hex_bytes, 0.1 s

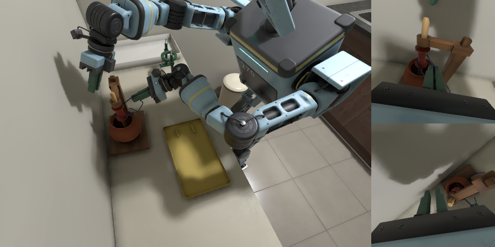R -286 434 444, -38 87 -32, 13 39 91, 14. L -187 558 515, -90 36 -25, -27 0 96, 3. Base. Camera 765, 2 82 58, 100 -3 0

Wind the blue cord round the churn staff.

7E17BA80581681C613E077C17B67697F67B9816FFF800800800
